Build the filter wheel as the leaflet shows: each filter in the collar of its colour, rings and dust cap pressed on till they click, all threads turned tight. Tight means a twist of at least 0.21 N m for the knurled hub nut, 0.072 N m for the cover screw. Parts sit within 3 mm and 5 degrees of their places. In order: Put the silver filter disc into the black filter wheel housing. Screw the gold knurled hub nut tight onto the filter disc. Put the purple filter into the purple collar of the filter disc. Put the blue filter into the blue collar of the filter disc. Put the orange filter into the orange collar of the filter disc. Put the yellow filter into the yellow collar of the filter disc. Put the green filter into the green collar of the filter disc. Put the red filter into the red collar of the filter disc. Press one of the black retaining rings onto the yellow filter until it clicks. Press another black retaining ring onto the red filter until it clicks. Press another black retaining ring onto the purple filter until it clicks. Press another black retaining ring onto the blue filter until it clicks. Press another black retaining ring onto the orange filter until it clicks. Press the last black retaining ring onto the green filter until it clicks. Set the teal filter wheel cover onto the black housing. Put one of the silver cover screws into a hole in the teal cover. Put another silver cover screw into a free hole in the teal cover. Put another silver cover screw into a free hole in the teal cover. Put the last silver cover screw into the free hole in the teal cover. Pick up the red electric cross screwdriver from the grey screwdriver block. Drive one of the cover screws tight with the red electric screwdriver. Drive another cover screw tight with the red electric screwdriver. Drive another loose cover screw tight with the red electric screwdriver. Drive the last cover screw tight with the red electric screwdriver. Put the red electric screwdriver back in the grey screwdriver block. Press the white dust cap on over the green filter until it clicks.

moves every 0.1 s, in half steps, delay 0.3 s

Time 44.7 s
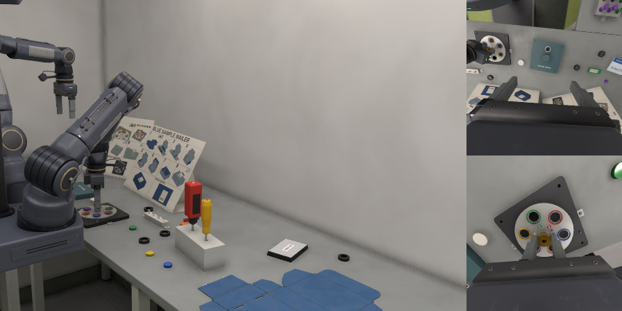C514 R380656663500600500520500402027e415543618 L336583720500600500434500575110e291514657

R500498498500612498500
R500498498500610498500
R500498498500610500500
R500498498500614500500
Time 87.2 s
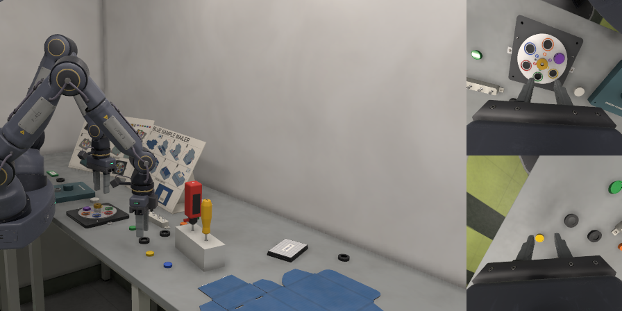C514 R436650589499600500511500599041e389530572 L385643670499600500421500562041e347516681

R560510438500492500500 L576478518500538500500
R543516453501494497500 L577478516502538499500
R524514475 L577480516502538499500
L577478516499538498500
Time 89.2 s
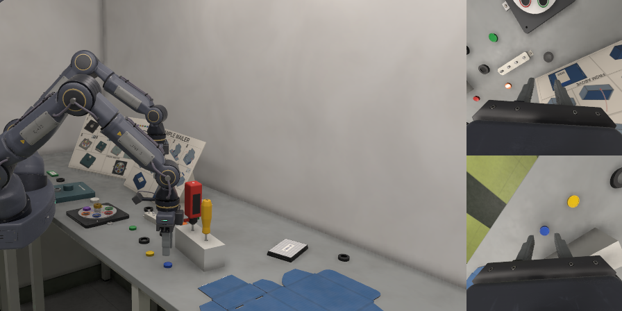C514 R456654569501600500502500600041e399541560 L432631680500600500489500599041e366530691

hold
R498516501
R500532500
R500540500499500503500
R502538499
R500532500
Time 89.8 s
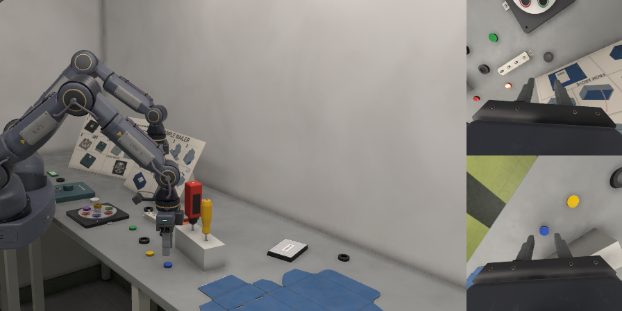C514 R456655569501600500502500600041e399542560 L432630680500600500489500599041e366530691

R498526501
R498512501
R497504499
hold
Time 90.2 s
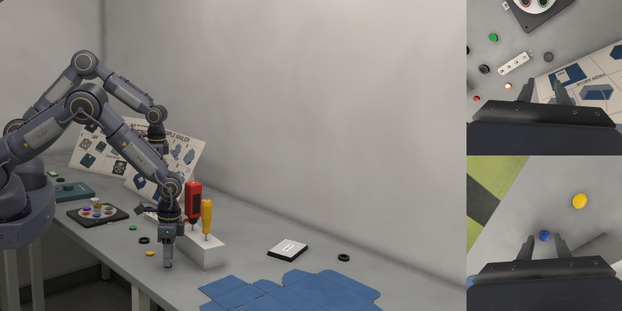C514 R457663569499600500502500600041e404547561 L432631680500600500489500599041e366530691

R497498499499500498478
hold
R498498501
hold
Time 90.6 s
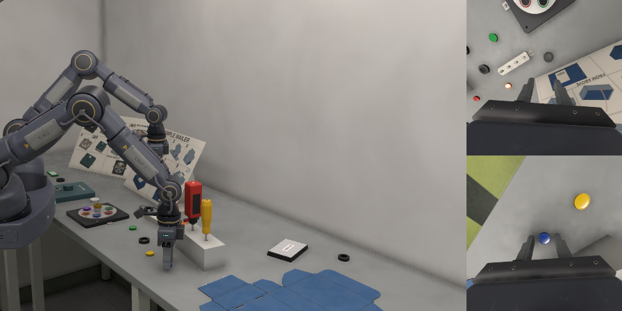C514 R457665569499600500502500600041e404548561 L432631680500600500489500599041e366530691

hold
hold
hold
hold
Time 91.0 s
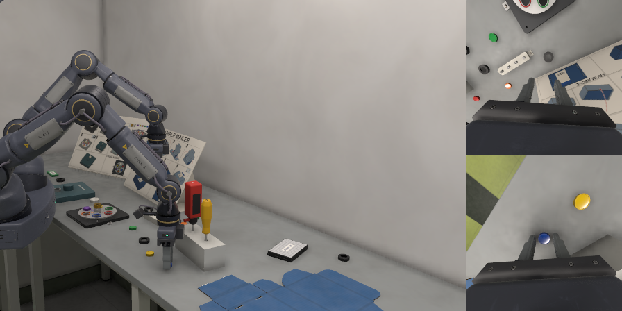C514 R457665569500600500502500600028e404548562 L432631680500600500489500599041e366530691

R498498501500500500494
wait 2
R497480499
R495462503
R484442515500496500500
R469432532500494500500
R450442556500494500500
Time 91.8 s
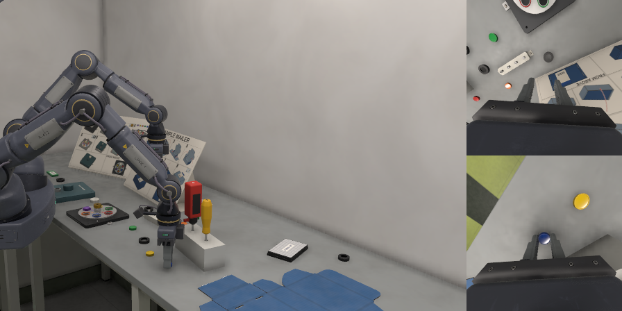C514 R457664569500600500502500600024e404547562 L432631680500600500489500599041e366530691

R434466571501494502500
R426484581501494502500
R426494581500494500500
R426498581500494500500
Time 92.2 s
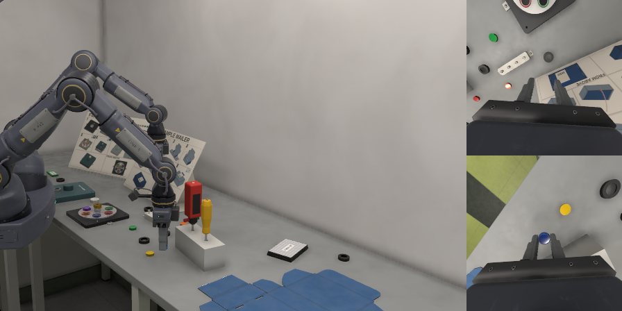C514 R451652575500600500499500600024e396538563 L432630680500600500489500599041e366530691

R426498581500494500500
R426498581500494500500
R428498580500494500500
R425500580501494502500
